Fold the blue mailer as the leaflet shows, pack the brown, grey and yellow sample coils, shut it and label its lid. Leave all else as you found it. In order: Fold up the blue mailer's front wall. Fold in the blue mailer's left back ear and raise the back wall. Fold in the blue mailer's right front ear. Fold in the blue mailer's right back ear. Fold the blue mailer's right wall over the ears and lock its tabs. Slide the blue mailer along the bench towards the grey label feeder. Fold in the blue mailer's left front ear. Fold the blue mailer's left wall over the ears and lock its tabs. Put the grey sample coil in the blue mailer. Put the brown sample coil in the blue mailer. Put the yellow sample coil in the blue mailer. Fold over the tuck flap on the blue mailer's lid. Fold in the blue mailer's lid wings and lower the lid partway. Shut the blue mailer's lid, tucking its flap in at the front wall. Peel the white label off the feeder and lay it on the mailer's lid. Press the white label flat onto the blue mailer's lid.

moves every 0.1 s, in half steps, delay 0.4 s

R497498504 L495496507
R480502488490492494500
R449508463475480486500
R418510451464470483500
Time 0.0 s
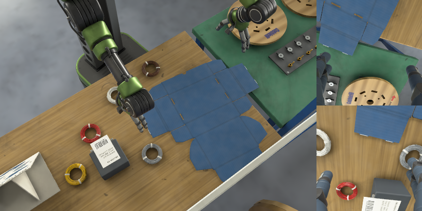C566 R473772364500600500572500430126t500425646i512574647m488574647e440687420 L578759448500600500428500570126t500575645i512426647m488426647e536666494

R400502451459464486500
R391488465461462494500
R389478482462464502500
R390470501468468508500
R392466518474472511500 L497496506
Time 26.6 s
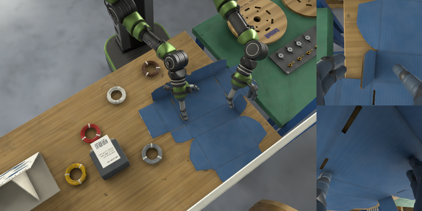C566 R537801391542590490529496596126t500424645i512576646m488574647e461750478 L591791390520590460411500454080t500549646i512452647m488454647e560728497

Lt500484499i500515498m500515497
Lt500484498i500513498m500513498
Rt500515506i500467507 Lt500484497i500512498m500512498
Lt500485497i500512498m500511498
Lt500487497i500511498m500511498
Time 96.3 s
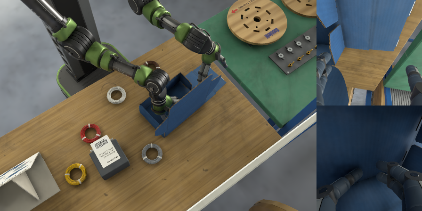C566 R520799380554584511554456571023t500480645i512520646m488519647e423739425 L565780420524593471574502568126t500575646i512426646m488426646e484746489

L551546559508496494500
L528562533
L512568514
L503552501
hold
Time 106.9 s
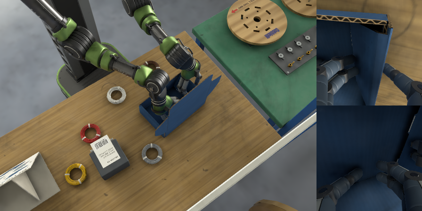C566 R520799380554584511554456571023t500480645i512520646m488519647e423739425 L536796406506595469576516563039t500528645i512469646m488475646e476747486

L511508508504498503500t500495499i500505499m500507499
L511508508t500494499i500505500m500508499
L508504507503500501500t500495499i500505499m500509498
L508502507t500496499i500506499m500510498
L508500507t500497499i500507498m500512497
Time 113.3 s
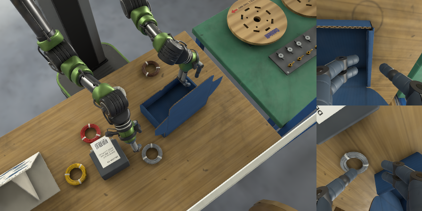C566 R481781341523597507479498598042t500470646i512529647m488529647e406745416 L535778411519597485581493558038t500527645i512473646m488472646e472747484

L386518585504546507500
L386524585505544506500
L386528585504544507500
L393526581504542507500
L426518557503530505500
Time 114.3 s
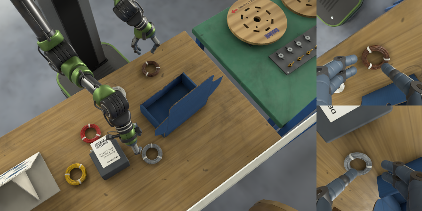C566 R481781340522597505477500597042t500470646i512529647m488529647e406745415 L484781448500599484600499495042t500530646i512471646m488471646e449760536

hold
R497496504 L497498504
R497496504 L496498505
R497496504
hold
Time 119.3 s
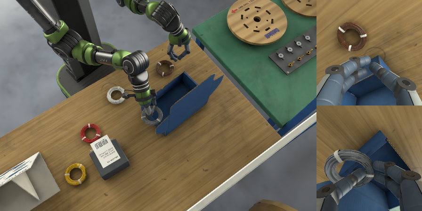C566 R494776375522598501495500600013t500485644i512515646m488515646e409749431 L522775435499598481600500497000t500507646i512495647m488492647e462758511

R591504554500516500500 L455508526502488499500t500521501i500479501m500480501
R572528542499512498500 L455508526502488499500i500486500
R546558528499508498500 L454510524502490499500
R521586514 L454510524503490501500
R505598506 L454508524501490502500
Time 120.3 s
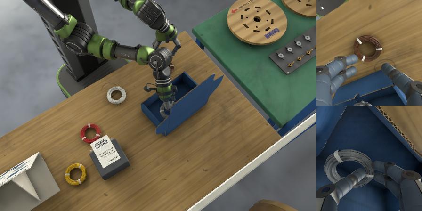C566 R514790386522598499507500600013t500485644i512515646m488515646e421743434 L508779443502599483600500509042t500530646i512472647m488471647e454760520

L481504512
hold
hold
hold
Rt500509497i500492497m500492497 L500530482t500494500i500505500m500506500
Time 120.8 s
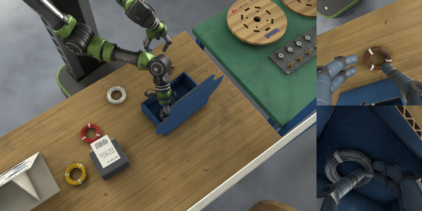C566 R514799386522597499506500600013t500485644i512515646m488515646e421743434 L499781448503599484599499517042t500530646i512471647m488471647e451761527

Rt500502499i500498499m500498499 L500562466
Rt500499500i500501500m500501500 L502580456t500494500i500505500m500506500
R498490501t500498500i500502500m500502500 L501576459t500494500i500505500m500506500
R498448501t500497500i500504500m500504500 L501562468t500494500i500505500m500506500
R495404498t500495500i500506500m500506500 L500546475t500494500i500505500m500506500
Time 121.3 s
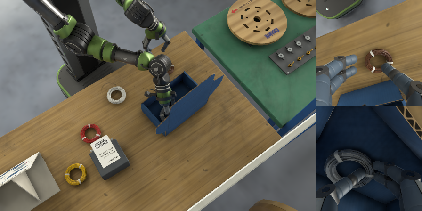C566 R514799386522597498506500600013t500484645i512515646m488515646e421743434 L498784446503599485598500517037t500528646i512473647m488473647e451761527

R482386491500502500500t500489500i500512500m500512500 L501530484t500494500i500505500m500506500
R460398480501504502500 L499518489t500494500i500505500m500506500
R430430462501506502500t500493500 L498510496t500499500i500505500m500506500
R404460446501508502500 Li500505500m500501500
R385482436501508502500 Lt500501499i500506500m500500499
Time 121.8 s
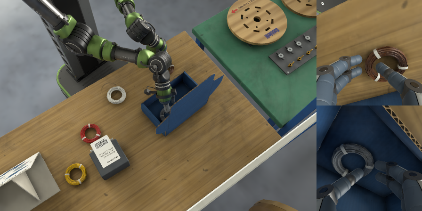C566 R514791386523597498506500600021t500480645i512519646m488519646e421743434 L499798439503599485599500517022t500519646i512480647m488481647e452760524

R378488431501508502500 Li500503500
R375492430500510504500 Lt500491497i500504498m500507498
R375492430500510504500 Lt500485494i500508496m500512496
R376492432500510504500 Lt500481492i500511495m500514495
R376494432499510503500 Lt500483493i500512495
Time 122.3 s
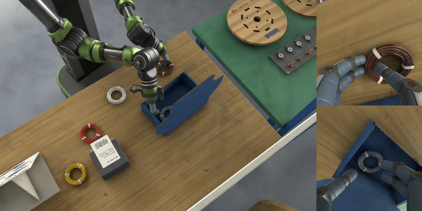C566 R495776375522598498512500599041t500470645i512529646m488529646e410749431 L499801437503599485599500517015t500518646i512486647m488485647e452760523

R376498432501510502500 Lm500514495
R376504432501510502500
R376508432500510504500
R376512432500510504500
R378512431499508503500
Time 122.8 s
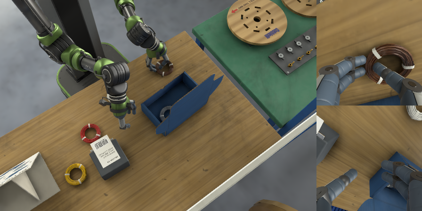C566 R467775359520598497519500598041t500470645i512529646m488529646e397753429 L499801437503599485598500517011t500515645i512487646m488487647e452760523

R376514432499508503500
R376516432499510503500
R377516434499510503500
R377514434499510503500
R385512436499510503500
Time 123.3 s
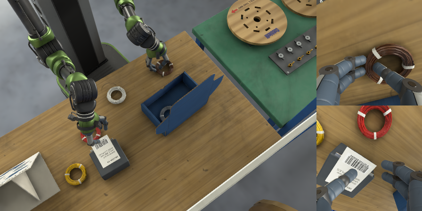C566 R439777342518598496526499597041t500470645i512529646m488529646e387755427 L499801437503599485599500517011t500515645i512487646m488487647e452760523

R420508456
hold
hold
hold
hold
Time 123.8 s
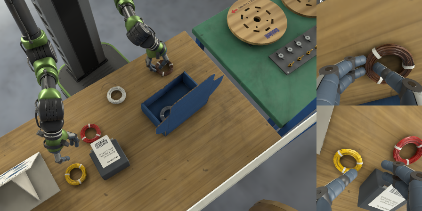C566 R412781327516599495533499594041t500470645i512529646m488529646e380755422 L499801437503599485599500517011t500515645i512487646m488487647e452760523

R499498503
R503504501t500503500i500496500m500496500 L500492500
R516530492t500504500i500495500m500495500 L500460496
R533560485t500504500 L501422488498504501500t500485494m500515494
R540576481t500504500i500495500m500495500 L501390472500510500500
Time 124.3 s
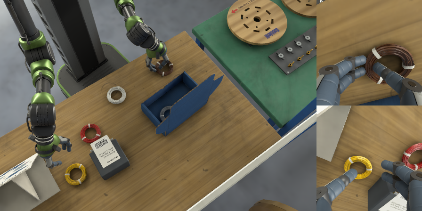C566 R409781325515599495534500594041t500470645i512529646m488529646e380755422 L499801437503599485599500517011t500515645i512487646m488487647e452760523

R540576481t500504500i500495500m500496500 L505382454500514500500
R535562484t500504500i500495500m500495500 L516398435500516500500
R527546491t500504500i500495500m500496500 L528426424500516500500
R518530495t500504500i500495500m500496500 L545458413500516500500
R511518499t500504500i500495500m500495500 L558482404499516498500
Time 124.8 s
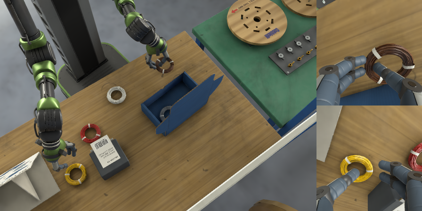C566 R414792323515599495534499594030t500475645i512523646m488523646e382754421 L499787434502599485599500514011t500515645i512487646m488487647e455760515

Rt500504500i500495500 L568496397499516498500
R503502501t500504500i500495500m500495500 L569500394497516499500
Rt500499500i500495500m500501500 L565504400498516501500
Rt500503499i500498499m500497499 L557514411497514499500
Rt500510496i500494497m500493497 L542542437499510498500
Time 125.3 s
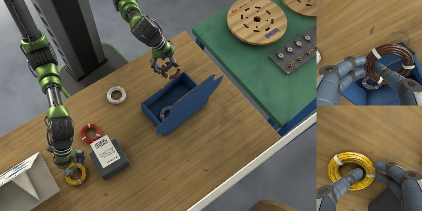C566 R420801320515599495534500594018t500481645i512516646m488517647e384753419 L508775414500599485600500501011t500515645i512487646m488487647e464754495

R498500501t500516494i500490496m500488496 L525570462499506498500
Rt500515494i500489496m500488496 L510594484
Ri500488496 L504600495
L499586503
R499498503 L499562503
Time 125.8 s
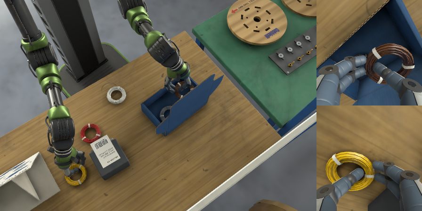C566 R420801320515599495534500594014t500483645i512514646m488515646e384753419 L521779394498599485600500490011t500515645i512487646m488487647e471746481

L499532503
L499514503
hold
hold
hold
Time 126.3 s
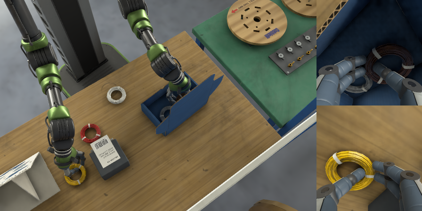C566 R420801320515599495534500594013t500484645i512513646m488515646e384753419 L522798393499599485599500490011t500515645i512487646m488487647e471747482

R497452499 Lt500489496i500509496m500512495
R496406497500498500500 Lt500496499i500503499m500504499
R496368493500496500500 Lt500501500i500499500m500499500
R502366499500492500500 L497490504t500502500i500498500m500498500
R526392516500492500500 L499452503t500502499i500496500m500496500
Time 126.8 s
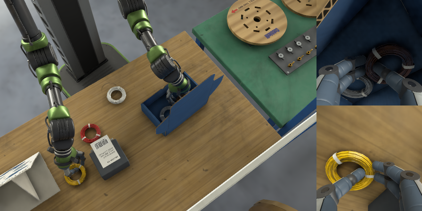C566 R420801320515599495534499594013t500484645i512514646m488515646e384753419 L522799393499599485599500490011t500515645i512487646m488487647e470747483

R556426538500492500500 L500410504t500503499i500496500m500496500
R586464561501492502500 L506390515t500511500i500488500m500487500
R604486577500492500500 L512398532498498501500t500511500i500488500m500488500
R614498584500492500500 L524424558
R616500588500492500500 L535448583498496501500t500504500
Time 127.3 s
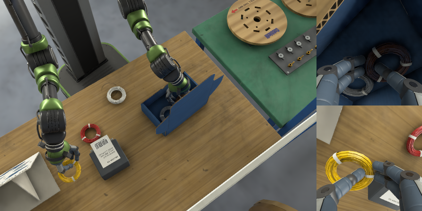C566 R420777320516599495531500595013t500484645i512514646m488515646e386751414 L522797393499599485599500490016t500518645i512485646m488485647e470747483

R616502588500492500500 L543468604498494501500
R616502588500492500500 L549478614497494499500
R617502585500492500500 L551478618497494499500
R617500585500492500500 L551474618497494499500
R615500586500492500500 L550468616496494502500
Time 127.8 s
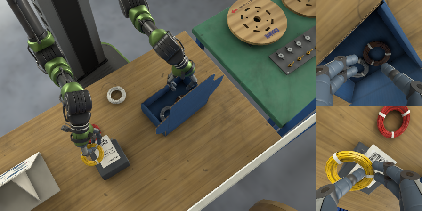C566 R446773338515599496524500597013t500484645i512514646m488515646e395752421 L527776404499599483600500492041t500530645i512472646m488472647e472750489

R615500586500492500500 L547464615496494502500
R615500586501492497500 L547462615498492501500
R614502584501492497500 L543462608497494499500
R614502584501492497500 L529472573499496498500
R614500584500492500500 L513486534
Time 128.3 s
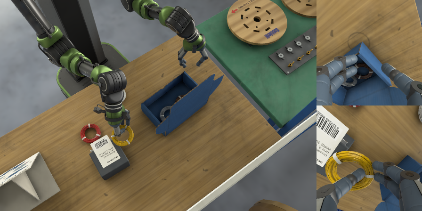C566 R470774355515599497519500598013t500484645i512514646m488515646e403750425 L537771427500598481600500496042t500530645i512471646m488471647e472754501

R614500584500492500500 L502496508
R612502584500492500500
R601504576
R587508567499494498500
R565526550
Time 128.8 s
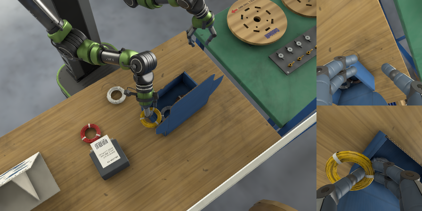C566 R499775377515599498512500599013t500484645i512514646m488515646e419743431 L545764447500598479600500500042t500530645i512471646m488471647e473756508

R544550536501496497500
R521574518
R508584507
R498574501
R497554499
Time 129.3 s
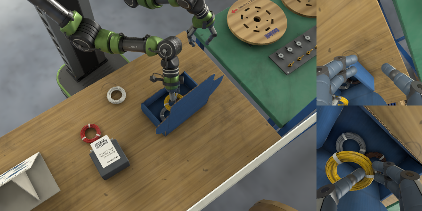C566 R520778392515599498508500600013t500484645i512514646m488515646e431736435 L546765447500598479600500500042t500530645i512471646m488471647e473756508

R496528500
hold
hold
hold
hold
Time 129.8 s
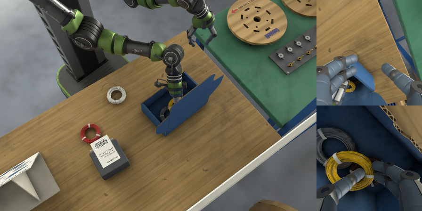C566 R522795393516599499507500600013t500484645i512514646m488515646e431736435 L545765447500598479600499500042t500530645i512471646m488471647e473756508

hold
hold
R497496499
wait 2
Rt500507498i500494498m500494498 L500484491478490509500
Rt500501500i500499500m500499500 L501470481457480518500
Rt500499500i500501500m500501500 L504460478449472527500
Rt500498500i500503500m500503500 L503458476451472535500
R497486499t500497500i500504500m500504500 L505458475456470541500
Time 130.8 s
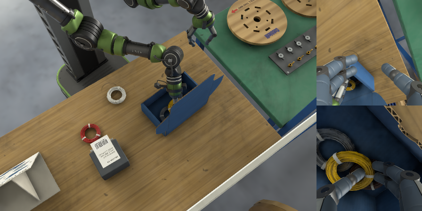C566 R522795393516599499507500600013t500484645i512514646m488515646e431736435 L545765447500598479600500500042t500530645i512471646m488471647e473756508

R497474499t500492500i500510500m500509500 L507460474458470545500
R496450500t500490500i500513500m500512500 L506458472461470546500
R496432500i500510500 L504460473464472548500
R496420502 L504458473468472551500
R495418498504502498500t500498500m500502500 L504460473469474553500
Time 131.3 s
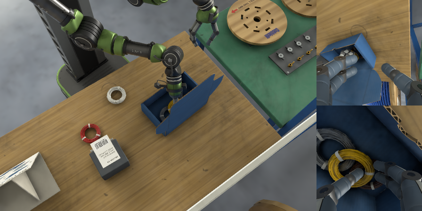C566 R522794393516599499507500600019t500481645i512516647m488517647e431736435 L546757441488583446596524515042t500530645i512471646m488471647e477755509

R484426483517516480500 L504460473472474553500
R472438467533532460500 L503464471473476557500
R460446458547542453500 L504468469477478560500
R458448454555546455500 L503474467480482560500
R461448455556546461500 L504480464484484560500
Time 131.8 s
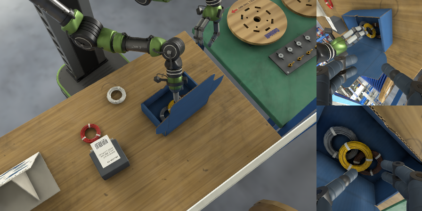C566 R522778393517598500508498600041t500471645i512529647m488529647e430736434 L548746434475554420571567523042t500530645i512471646m488471647e486752509

R463450456558546465500 L506488463486486564500
R462448459558544469500 L506494461490486566500
R462448457559542471500 L505500459493488569500
R462448457560540473500 L505506457498490569500
R462450457562538476500 L505512454500492570500
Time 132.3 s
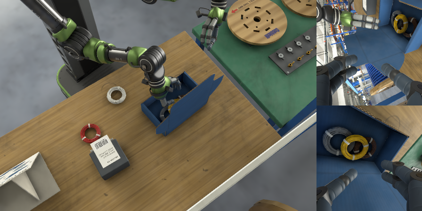C566 R515766384552582523532456584041t500470645i512529647m488529647e419742424 L549740426470527409529594518042t500530645i512471646m488471647e493748507

R462450459563536478500 L507514453506494571500
R462450459564534480500 L506516452510494574500
R463450460564530480500 L504514452515492580500
R465450460565526482500 L504514455518492581500
R467452459567524485500 L503508471515496558500
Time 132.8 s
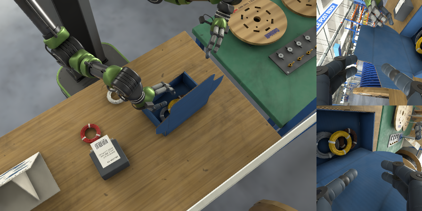C566 R508754374577554534540418540041t500470645i512529647m488529647e411742415 L551741416469506405474595515042t500530645i512471646m488471647e500743503

R472458456568520487500 L501504488508498528500
R485472458570516491500
R498492462572514491500 L496498502
R515514465580514497500
R525528466580512501500
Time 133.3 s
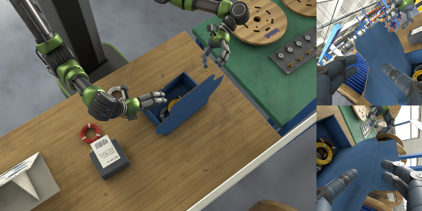C566 R501743366590527535532406490041t500470645i512529647m488529647e406741408 L553744407472500404429567521042t500530645i512471646m488471647e505738498

R519524476557508502500
R509512491528504501500
hold
hold
hold
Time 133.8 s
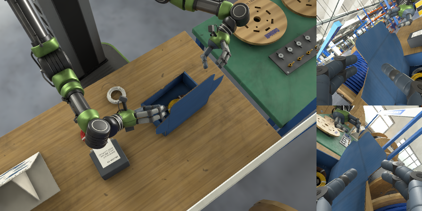C566 R503743356595502532524431432041t500470645i512529647m488529647e406734398 L553744406472500404426564521042t500530645i512471646m488471647e505737498

hold
hold
hold
R499498503
hold
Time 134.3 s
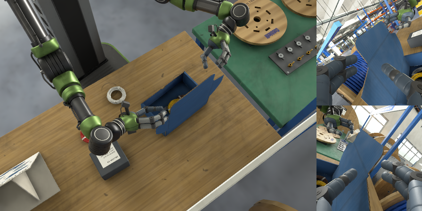C566 R503744355595500531523436427041t500470645i512529647m488529647e406734397 L553744406472500404427564521042t500530645i512471646m488471647e505738498

hold
L498498501
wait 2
B501504496
B505516485
B509530472
R507500505 B511536466
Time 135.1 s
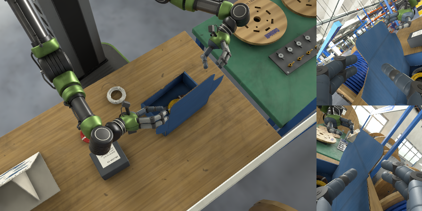C566 R504744355595500531523436427041t500470645i512529647m488529647e406734398 L553744406472500404427564521042t500530645i512471646m488471647e505737498

B510532471
B506519484
hold
hold
hold
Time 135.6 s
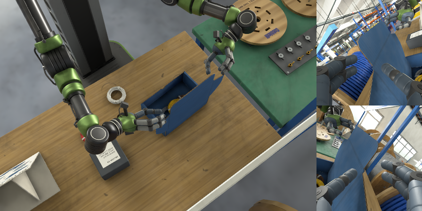C566 R504744353598500522517436425041t500470645i512529647m488529647e410733403 L558744399463500407429564528042t500530645i512471646m488471647e518737494

hold
hold
hold
hold
hold
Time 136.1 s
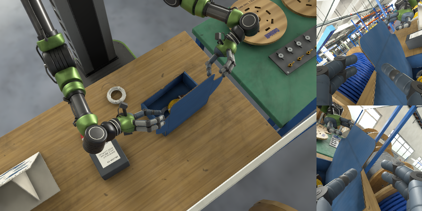C566 R501744351598499521516436425041t500470645i512529647m488529647e410734404 L555743397462500407429565529042t500530645i512471646m488471647e518738493

hold
hold
hold
R503498505 L497500499
R523500513 L484502483
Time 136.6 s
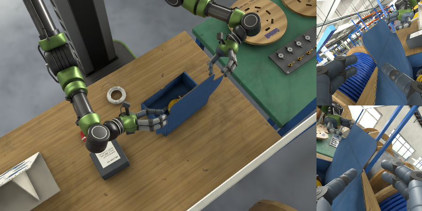C566 R503744352598500521516436425041t500470645i512529647m488529647e410733404 L557744398463500407429564529042t500530645i512471646m488471647e519737493

R543504525 L470504464
R553504533 L459504452
R553500533495500498500 L457500453498498496500
R538494525465500494500 L467494468488498468500
R519488519430500487500 L478488484476498433500
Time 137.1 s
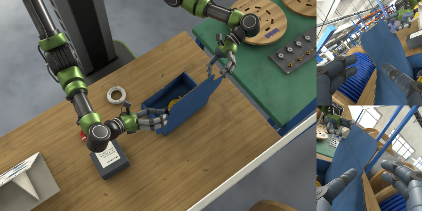C566 R505744353598500521516436425041t500470645i512529647m488529647e411734404 L556744396463500407429564529042t500530645i512471646m488471647e518737493

R500486521402502486500 L480486504469498406500
R490490528387504487500 L474488516466496392500
R485494535380504486500 L468494521466496384500
R483500536376504488500 L466500520468496379500
R485508535378502492500 L469508519471496380500t500499500
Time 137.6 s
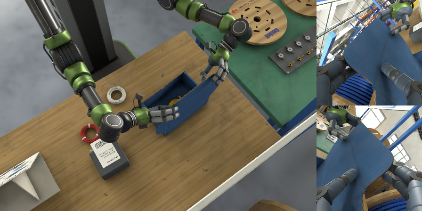C566 R515744358598501521512417445041t500470645i512529647m488529647e415735408 L549744387464501407448583521042t500530645i512471646m488471647e513740491

R487516532382502494500 L471516518475498384500
R487524527395506499500i500498500 L475524517482496397500i500502500
R488530524408508501500 L479530516487492410500t500499500
R490534519421510505500i500497500 L481534512490490421500i500503500
R492534515431508507500 L485534510493492431500
